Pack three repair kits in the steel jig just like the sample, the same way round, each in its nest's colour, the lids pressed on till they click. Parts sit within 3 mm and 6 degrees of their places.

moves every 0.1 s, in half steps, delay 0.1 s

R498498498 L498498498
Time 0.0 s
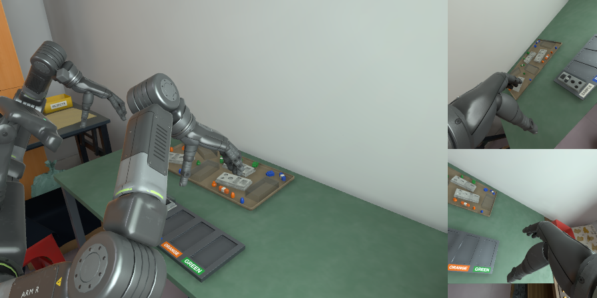C527 R487598414500600500588500547096t515488623i521606624m504606625r487607622l472604602e461588333 L404597495500600500412500453096t515512623i521394624m504394625r487393622l472396602e332594523

B502500496
B507500487
L502498498 B515501474
B523501461
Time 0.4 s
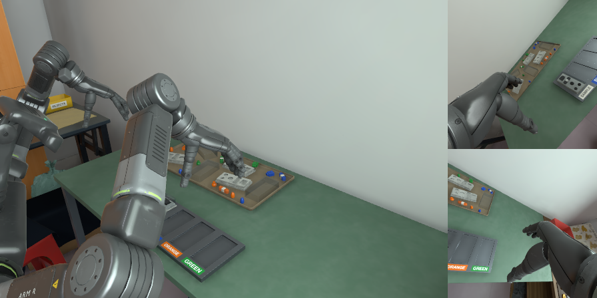C527 R489598411500600500589500545096t515488623i521606624m504606625r487607622l472604602e461588332 L408597494500600500411500455096t515512623i521394624m504394625r487393622l472396602e335594524

B529500449
B534500439
B538500432
B541500427
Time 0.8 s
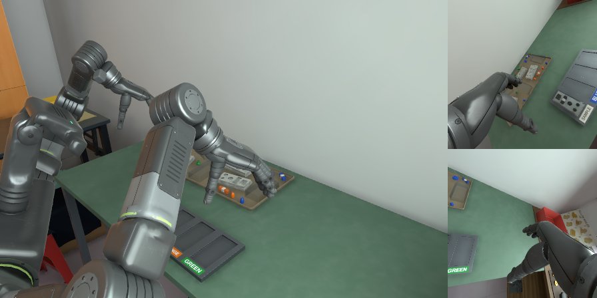C527 R504599393500600500595500530096t515488623i521606624m504606625r487607622l472604602e463588320 L437598488500600500405500470096t515512623i521394624m504394625r487393622l472396602e366594528

B543499424
B543499424
B541499427
R495496497 B538500431
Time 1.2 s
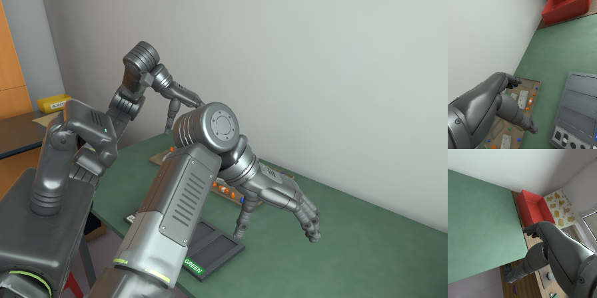C527 R518598363500600500600500508096t515488623i521606624m504606625r487607622l472604602e462588302 L475598470500600500400500492096t515512623i521394624m504394625r487393622l472396602e414594526

B534500439
B529500448
B523500459
B516501472
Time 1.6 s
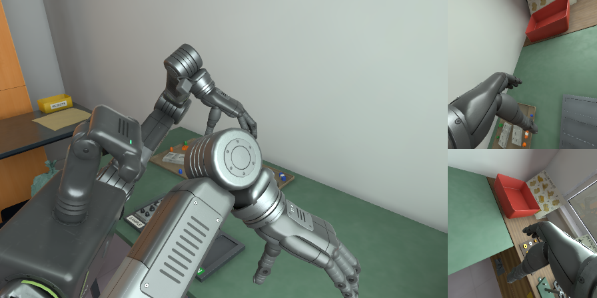C527 R523598338500600500600500490096t515488623i521606624m504606625r487607622l472604602e457588286 L500597451500600500400500510096t515512623i521394624m504394625r487393622l472396602e453594516

B508501485
hold
hold
hold
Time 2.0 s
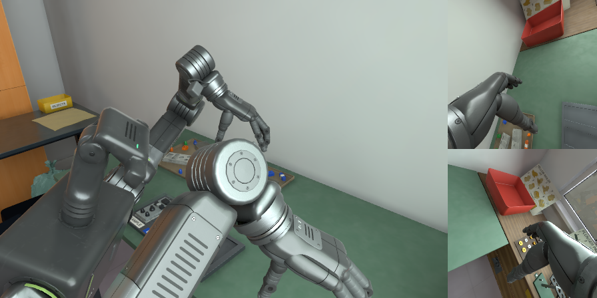C527 R524598333500600500599500486096t515488623i521606624m504606625r487607622l472604602e455588282 L505597446500600500401500514096t515512623i521394624m504394625r487393622l472396602e463594512

hold
hold
hold
hold
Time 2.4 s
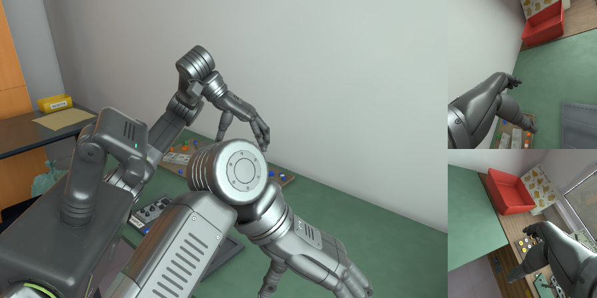C527 R524598333500600500599500486096t515488623i521606624m504606625r487607622l472604602e455588282 L505597446500600500401500514096t515512623i521394624m504394625r487393622l472396602e463594512

hold
R496490499 L496490499
R494476499500500498500e503490504 L494478499e511492494
R492460501e499476506 L492462499500500498500e511480494
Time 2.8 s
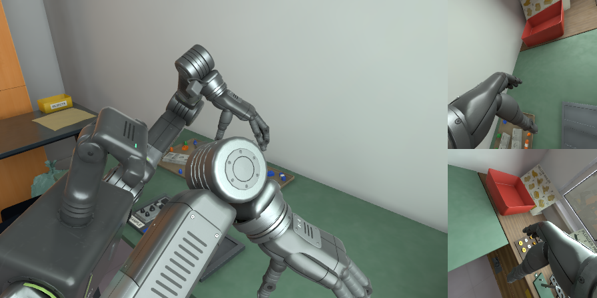C527 R524597333500600500599500486096t515488623i521606624m504606625r487607622l472604602e455588282 L505596447500600500401500514096t515512623i521394624m504394625r487393622l472396602e463594512

R490448502e495462509 L492450501e509470494
R492444499e494456511 L492446501500500498500e505462493
R498442498500500498500e494452511 L496442499e504458489
R500448498e490452510 L500448498e499456492
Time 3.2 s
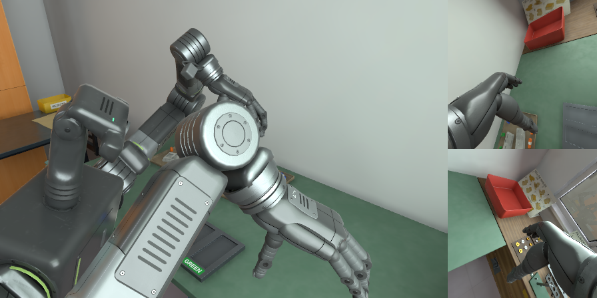C527 R522586333501600500599499486096t515488623i521606624m504606625r487607622l472604602e454581284 L503586447501600499401501514096t515512623i521394624m504394625r487393622l472396602e465588510

R500454500e490454510 L500454498e495458495
R498460500e491458508 L498460500e493462497
R498454500e490454510 L498454500e493458495
R498456498e489456508 L498456500e491460497
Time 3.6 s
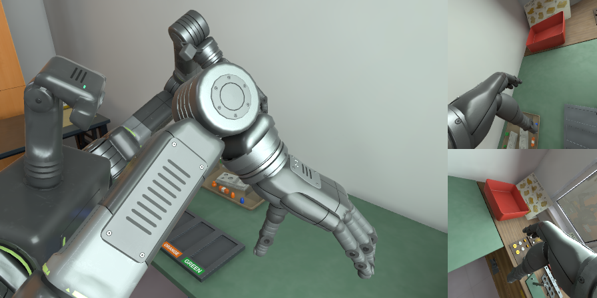C527 R523577333501600499599499487096t515488623i521606624m504606625r487607622l472604602e452571286 L503577447501600500401501514096t515512623i521394624m504394625r487393622l472396602e464580509

R498458498e489456508 L498456498e493460495
R500460498e491458508 L500458498e493462495
R500458498e492456510 L500458498e493460495
R498458500e492458510 L500458498e495462495
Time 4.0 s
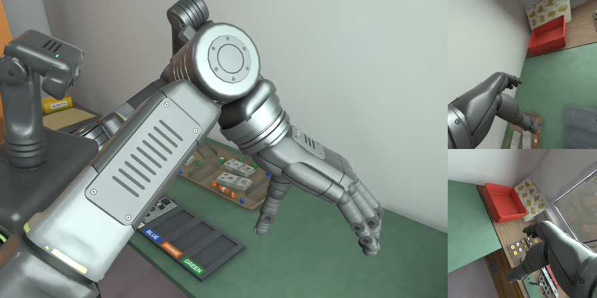C527 R523569333501600500599499487096t515488623i521606624m504606625r487607622l472604602e450562288 L504568447501600500401501514096t515512623i521394624m504394625r487393622l472396602e462571509

R498460500500500500500e492458510 L498458498e495464495
R500464498e493462509 L498462500e497468494
R500464498e493464507 L500464500e497468494
R500462498e493462507 L500462498e497466494
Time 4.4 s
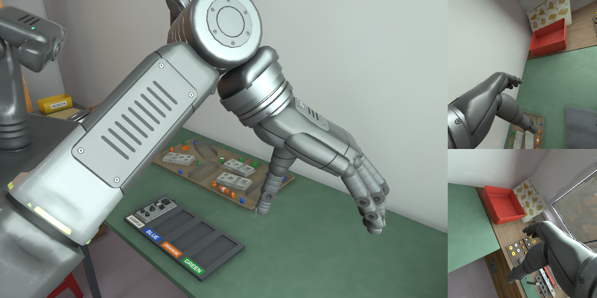C527 R523561333501600499599499487096t515488623i521606624m504606625r487607622l472604602e448554289 L504561447501600500401501514096t515512623i521394624m504394625r487393622l472396602e461564508

R500460500500500500500e493458509 L500460498e497464494
R500458498e494454511 L500456498e499462492
R500460498e493458509 L500458500500500502500e499464492
R500464498e495462509 L500464500e503470491
